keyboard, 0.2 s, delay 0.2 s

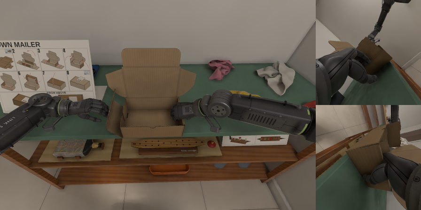R 90 467 385, -5 87 49, -100 -3 -5, 6, tips 12 30 104, 18 50 105, 3 49 105, -10 52 102, -23 51 91. L -216 432 357, 65 75 10, -76 65 3, 38, tips 13 -13 105, 17 -64 105, 3 -64 105, -10 -66 102, -23 -67 91. Base. Head -2 45. Camera 489, 0 71 70, 100 0 0

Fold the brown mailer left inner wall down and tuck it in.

R> x6 L> d27 r6 w1 j1 z3 index 0 -1 -1
